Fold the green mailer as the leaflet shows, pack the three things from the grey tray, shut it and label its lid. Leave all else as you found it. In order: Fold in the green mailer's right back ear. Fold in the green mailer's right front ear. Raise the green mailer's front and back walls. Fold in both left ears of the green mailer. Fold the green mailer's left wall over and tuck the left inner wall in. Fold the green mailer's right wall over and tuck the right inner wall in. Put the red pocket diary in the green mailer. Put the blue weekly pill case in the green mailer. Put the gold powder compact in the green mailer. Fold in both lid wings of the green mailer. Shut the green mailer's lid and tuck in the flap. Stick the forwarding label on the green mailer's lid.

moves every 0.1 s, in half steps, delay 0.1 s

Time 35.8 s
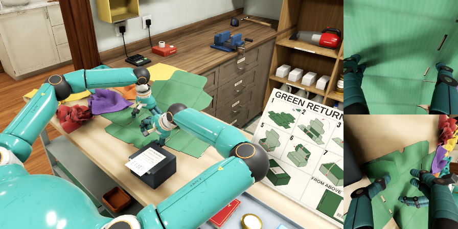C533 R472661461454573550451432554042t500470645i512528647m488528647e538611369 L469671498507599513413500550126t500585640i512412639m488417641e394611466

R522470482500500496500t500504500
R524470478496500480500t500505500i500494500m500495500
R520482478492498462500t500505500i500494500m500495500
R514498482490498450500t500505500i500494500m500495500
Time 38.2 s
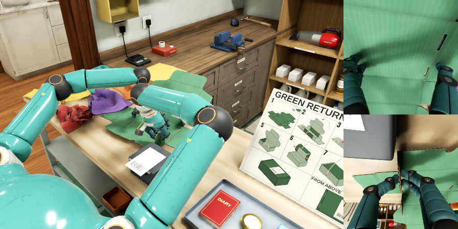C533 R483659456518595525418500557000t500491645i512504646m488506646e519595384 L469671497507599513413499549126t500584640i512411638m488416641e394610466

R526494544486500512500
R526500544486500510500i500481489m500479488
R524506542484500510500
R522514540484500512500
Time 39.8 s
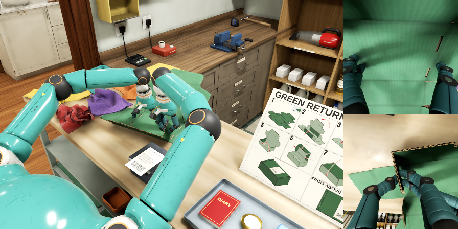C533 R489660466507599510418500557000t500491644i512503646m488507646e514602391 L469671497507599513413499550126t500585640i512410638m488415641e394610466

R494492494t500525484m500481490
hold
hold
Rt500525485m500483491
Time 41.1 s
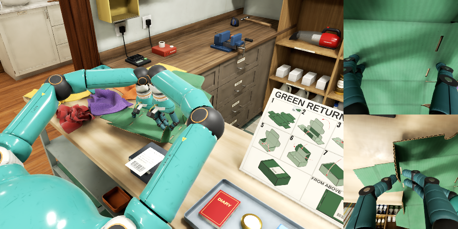C533 R490654466511598515418500557018t500481645i512515646m488516646e515599389 L469671497507599513414499551126t500585640i512410638m488415641e394610466

R560474500506452516500t500473500i500529500m500528500e552512462
R576476488510430524500t500475500i500528500m500527500e576530446
R576482484516422522500t500485500e574536444
R564488484524420516500e566538444
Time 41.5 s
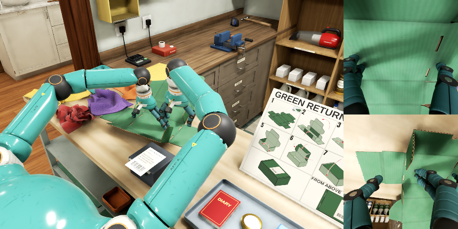C533 R501648466495598521405489530084t500448646i512548647m488548647e524601383 L469671497507599513414499551126t500585640i512410638m488415641e394610466

R552498484532422510500e560540444
R544506484538424506500e556548444
R538508484542426504500e548546446
R536510484546426504500
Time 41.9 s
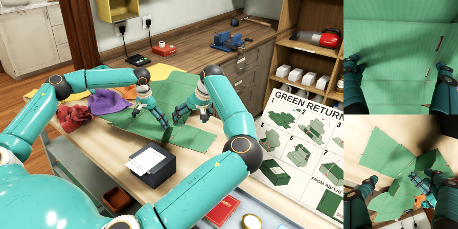C533 R512646462472590533406481471100t500441646i512558647m488558647e537610371 L469671497507599513414499551126t500585640i512410638m488415641e394610466

R534512484546428504500
R528510488536444504500
R512506496518472502500
R502502502
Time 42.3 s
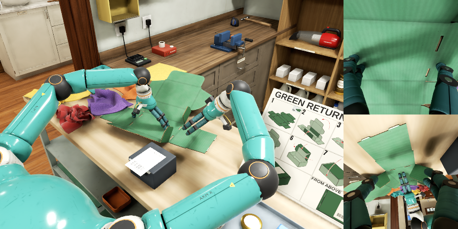C533 R518648459451577540433496426100t500441646i512558647m488558647e544620363 L469671497507599513414499551126t500585640i512410638m488415641e394610466

hold
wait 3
R500502502
hold
hold
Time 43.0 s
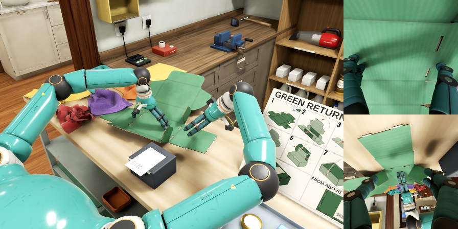C533 R518648459450576540435497424100t500441646i512558647m488558647e544621363 L469671497507599513414499551126t500585640i512410638m488415640e394610466

hold
Rt500493499i500507499m500507499
Rt500478494i500522495m500522495
Rt500466486i500536487m500532489
Rt500466482i500535483m500532486
Rt500479487i500524486m500525486
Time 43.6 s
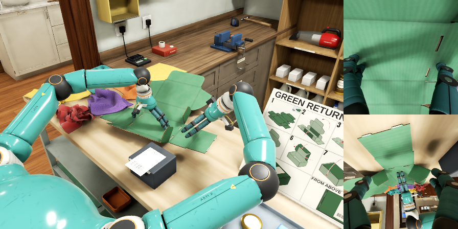C533 R518648459450576540435497424126t500421641i512579643m488577643e544621363 L469671497507599513414499551126t500585640i512410638m488415640e394610466

Rt500489491
hold
hold
R486534512500500502500
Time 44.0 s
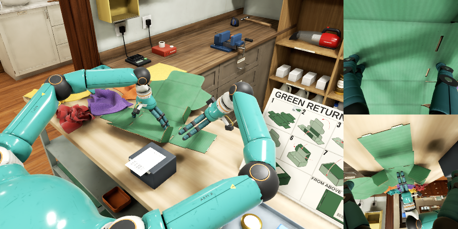C533 R518648459450576540435497424126t500399626i512602629m488602629e544621363 L469671497507599513414499551126t500585640i512410638m488415640e394610466

R470564522500498504500e500524508
R464578528500498504500e498528516
R462574530502500504500e496530520
R460572530
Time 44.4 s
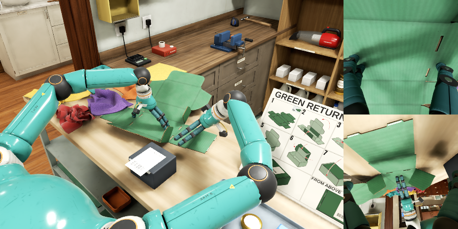C533 R513658462448575540436496423126t500399626i512603629m488602629e544625365 L469671497507599513414499551126t500585640i512410638m488415640e394610466

R458564532
R458542530
R458518526
R460506524
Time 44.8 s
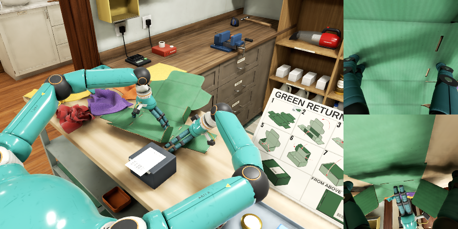C533 R504671469447574541436496423126t500399626i512603629m488602629e542631371 L469671497507599513414499551126t500585640i512410638m488415640e394610466

R464504524500498502500e484498528
R482502530
R498500534502498502500
R508500538502500502500
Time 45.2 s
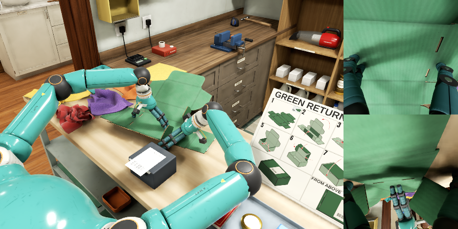C533 R497672473446574540437496422126t500399626i512603629m488604627e539632376 L469671497507599513414499551126t500585640i512410638m488416641e394611466

R510502538502502502500m500497503
R510500540502502502500
R508502538502500502500m500495504
R502504534500496502500m500493506
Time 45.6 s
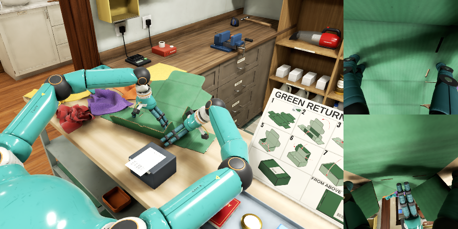C533 R500672479443572539440496420126t500399626i512603629m488607625e535634382 L469671497507599513414499550126t500585640i512410638m488416641e394611466

R494504528500492502500m500492506
R488504524502488502500m500492506
R484504522502490504500
R484498514504496506500m500494505
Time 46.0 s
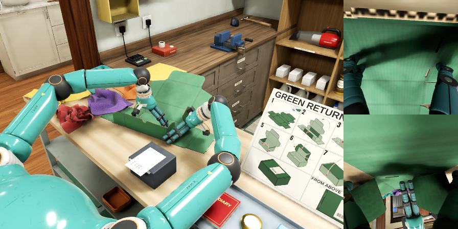C533 R499671483437570534449495414126t500399626i512603629m488603628e528636390 L469671497507599513414499550126t500585640i512410638m488416641e394611466

R484490504508502506500m500494504
R488490502
hold
R492494508500504500500m500497502
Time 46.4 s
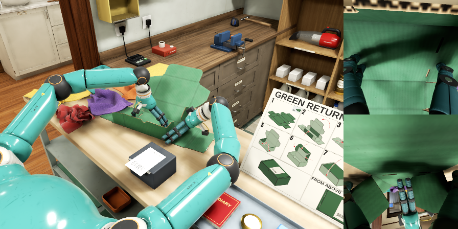C533 R497670483433566535452497413126t500398625i512603629m488600630e529637389 L469671498507599513413499550126t500585640i512411638m488417641e393611466

Rm500498501
Rm500499501
Rt500504504i500495503m500498501
R494490504502504502500t500512511i500486509m500499501
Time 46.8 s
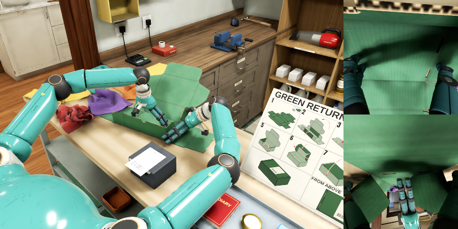C533 R497670483433565535451497413126t500398625i512603629m488600630e529638389 L469671498507599513413500550126t500585640i512412639m488417641e393611466

R494484500504504504500m500499500e512494488
R492480496504502506500t500513510i500489507e514490484
R490480494504500506500t500501500i500491506
R492480496504500506500t500511506i500491505m500495504
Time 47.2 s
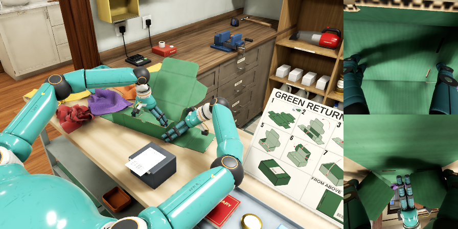C533 R497668483432563538450499413126t500406633i512590637m488598631e531637386 L469671498507599513413500550126t500585640i512412639m488417641e393610466

R494480496504500508500t500520510i500485506m500488508
R496480498504500506500t500530513i500479508m500481512
R496484500504500506500t500524510i500480507m500482510
R496488500504498506500t500523508i500475509m500483507
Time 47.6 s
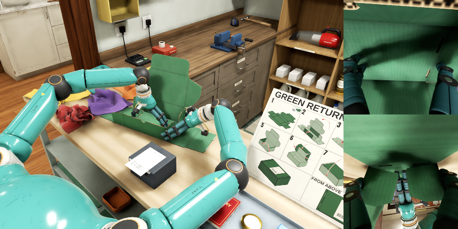C533 R497665481430559541450500413126t500419640i512583640m488590637e534638383 L469671498507599513413500550126t500585640i512412639m488417641e393611466

R498490500502498506500t500519506i500473509m500486504
R498490500502500508500t500519506i500473509
R498488502504500508500t500527508i500470509m500485506
Rt500520507i500475508m500492505
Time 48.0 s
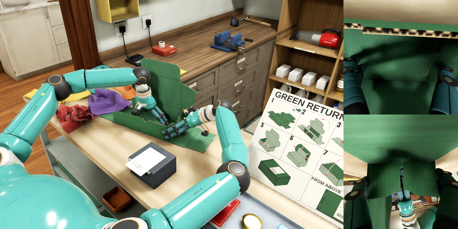C533 R497664480428555542450500413126t500426644i512577644m488577642e535639382 L469671498507599513413500550126t500585640i512412639m488417641e393611466

Rt500512505i500481507m500498503
Rt500507503i500483506m500500501
Rt500505502i500484505m500501500
R496492504i500481506 L500516496t500498501i500506503
R496496504t500511504i500477507m500496502 L500492496t500499500i500505503m500500499
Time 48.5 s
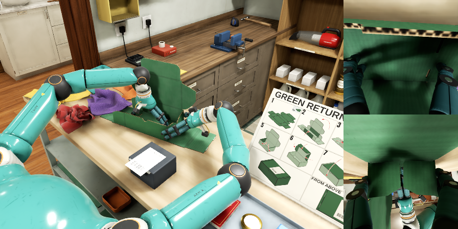C533 R497664480427554542450500413126t500425645i512578644m488580643e535640382 L469671498507599513413500550126t500585640i512412639m488417641e393611466

R498500500t500515505i500474507m500493503 L502468494t500500499i500504502m500499499
R510502486t500517505i500473507m500492503 L512462482t500502499i500501501m500497499
R524502470m500494502 L522470470t500502499i500500499m500498499
R528500462i500473507m500496502 L526480464
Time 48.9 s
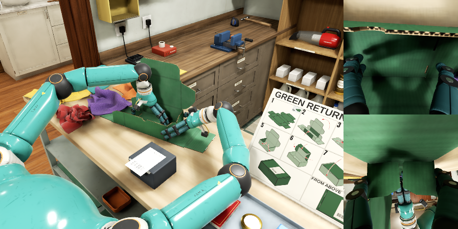C533 R497664480426553542450500413126t500424645i512576645m488578644e536640381 L469666496504599513414497550126t500585639i512416641m488416641e395608465

R528500462t500518506i500472507m500495502 L526484464
R526500464e520512466 L526484464e522482484
R526500464e518516466 L528484462
R528502462t500517506m500496502e518512466 L526484464
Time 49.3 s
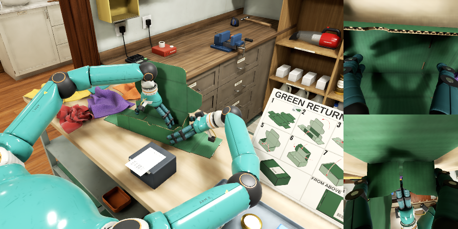C533 R503664472426553542450500413126t500424645i512576645m488578644e541641373 L475662488503599514414496550126t500586639i512416640m488416640e400606462

R528502462t500516505i500473507m500497501 L526484464
R526500464 L526482464
R524500466t500515505m500498500 L518484468500500498500
R516502480i500472507 L476482496498500490500
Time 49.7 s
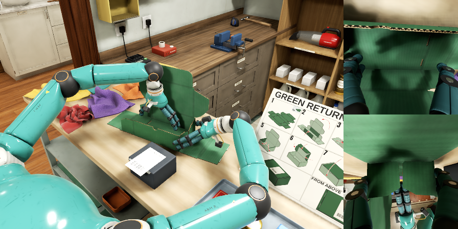C533 R509664464426553542450500413126t500424645i512576645m488578644e545643365 L481658480503599514414496550126t500586639i512415640m488416640e405603458

R506504494t500516505i500470507m500498501 L430480526496502480500
Rt500518506i500469507m500497502 L404478542492500474500e362496542
Rt500519506i500467507m500496502 L404478542488492476500e366502528
L410480538478472484500e396508516
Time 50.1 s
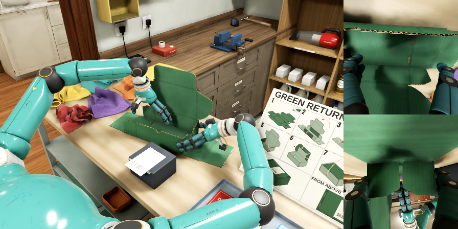C533 R511664461426553542450500413126t500424645i512576645m488578643e546643363 L470654483516598512414508550126t500586639i512415640m488415640e386601464

R500504500t500518506i500468507m500497501 L412486538466450492500e422510508
Ri500469507m500498501 L420492538458434498500e448508504
L434498534456426502500
L458508526456422504500
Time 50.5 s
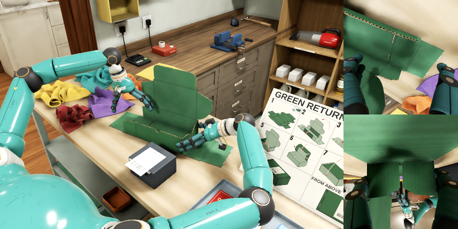C533 R511664461426553542450500413126t500424645i512576645m488578644e546643363 L451650491523597497404523516126t500586639i512415640m488415640e368603467

Rt500517506i500470507m500498501 L478520522458420502500
L494530518462418502500e494514506
Rt500516505i500471507m500499500 L504534514464418502500e492512504
L508534512464418500500e488514504
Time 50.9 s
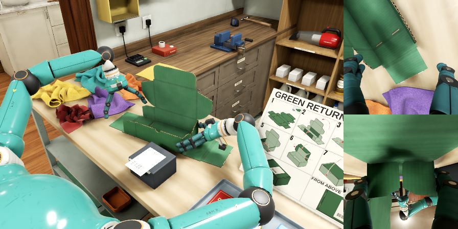C533 R511664461426553542450500413126t500423645i512576645m488578643e546643363 L445654496528594481413516453126t500586639i512415640m488415640e365607468

Ri500470507 L508534512468422500500e484514504
Rt500517506i500468507m500498501 L506522508480452500500
Rt500519506i500467507m500497501 L504508502492482500500
Ri500466507
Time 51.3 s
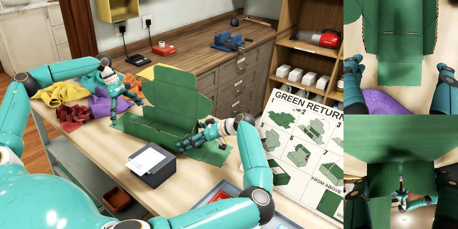C533 R511664461426553542450500413126t500424644i512576645m488578643e546643363 L447660498538590478448500414126t500586639i512415640m488415640e363609469

hold
Rt500515505i500473507m500501500 L502500500500500498500
Rt500509504i500481506m500503499 L514508494494498492500
Rt500507503i500485505m500504499 L528516488488494486500
